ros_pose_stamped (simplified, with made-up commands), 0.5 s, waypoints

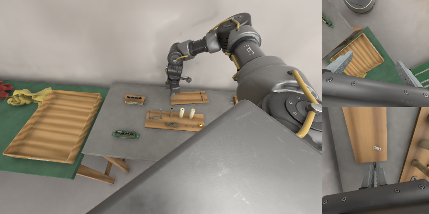R 511 -410 63, 0 0 -100, -92 39 0, 8. L 506 380 444, 0 0 -100, 0 100 0, 110. Head -35 55. Camera 109 -42 700, 47 -33 -82, -57 -82 0
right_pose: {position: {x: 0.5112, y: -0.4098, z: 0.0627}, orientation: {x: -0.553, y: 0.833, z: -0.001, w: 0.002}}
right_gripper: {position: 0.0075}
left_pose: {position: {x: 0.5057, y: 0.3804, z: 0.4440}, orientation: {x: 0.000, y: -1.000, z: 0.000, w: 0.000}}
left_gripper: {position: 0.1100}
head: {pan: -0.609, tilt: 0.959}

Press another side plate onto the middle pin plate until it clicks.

right_pose: {position: {x: 0.4934, y: -0.2640, z: 0.1511}, orientation: {x: -0.501, y: 0.865, z: 0.001, w: -0.001}}
right_gripper: {position: 0.0004}
left_pose: {position: {x: 0.5058, y: 0.3811, z: 0.4437}, orientation: {x: 0.001, y: -1.000, z: 0.000, w: 0.000}}
